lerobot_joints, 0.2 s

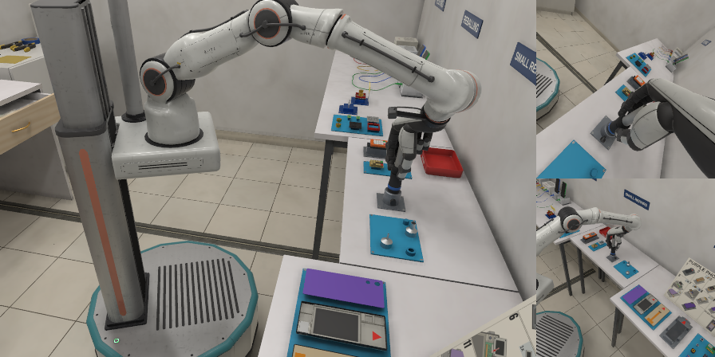R joints 36 55 55 0 106 -154, 647 -282 114, 0 -1 -100, 21 98 -1, 26, tips 21 42 176, 34 90 178, 9 90 178, -14 57 86, -30 57 77. Torso joints 517. Camera 97 -1083 621, 20 83 -52, 98 -21 3
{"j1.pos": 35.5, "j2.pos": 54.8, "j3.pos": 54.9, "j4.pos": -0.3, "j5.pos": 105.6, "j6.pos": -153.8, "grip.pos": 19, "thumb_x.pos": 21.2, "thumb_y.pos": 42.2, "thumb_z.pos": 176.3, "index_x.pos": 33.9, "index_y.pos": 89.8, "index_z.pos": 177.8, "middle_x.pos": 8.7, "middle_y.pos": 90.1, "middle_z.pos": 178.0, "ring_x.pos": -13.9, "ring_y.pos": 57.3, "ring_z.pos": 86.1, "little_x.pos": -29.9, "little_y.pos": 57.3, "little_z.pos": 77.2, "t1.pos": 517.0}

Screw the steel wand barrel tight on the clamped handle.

{"j1.pos": 37.0, "j2.pos": 47.1, "j3.pos": 68.5, "j4.pos": 12.6, "j5.pos": 87.6, "j6.pos": -137.7, "grip.pos": 8, "thumb_x.pos": 23.6, "thumb_y.pos": 63.7, "thumb_z.pos": 169.8, "index_x.pos": 32.6, "index_y.pos": 79.9, "index_z.pos": 174.6, "middle_x.pos": 8.4, "middle_y.pos": 78.4, "middle_z.pos": 173.8, "ring_x.pos": -14.0, "ring_y.pos": 58.2, "ring_z.pos": 82.7, "little_x.pos": -30.0, "little_y.pos": 58.1, "little_z.pos": 74.7, "t1.pos": 517.0}
